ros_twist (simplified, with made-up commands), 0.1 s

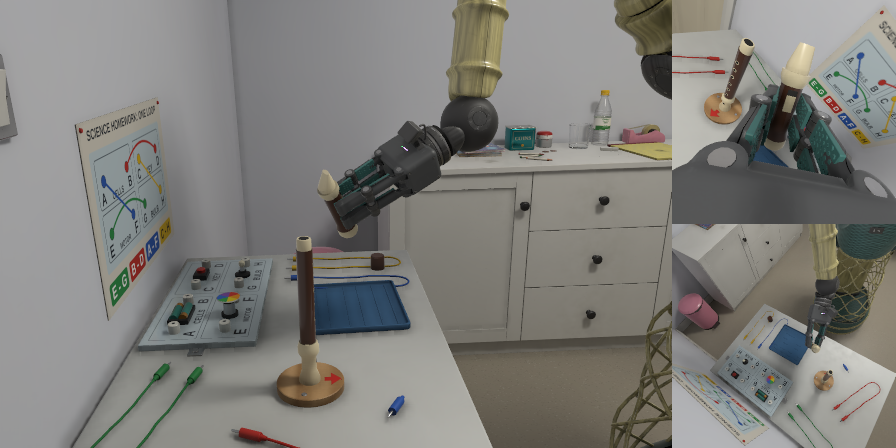R 791 -179 238, 89 -4 -45, 12 -94 31, 24. Camera 1090 574 465, -34 -89 -30, -93 36 -3

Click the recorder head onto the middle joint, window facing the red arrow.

twist: {linear: {x: 0.058, y: 0.055, z: 0.075}, angular: {x: 0.28, y: -0.53, z: -0.41}}
gripper: {position: 0.016}
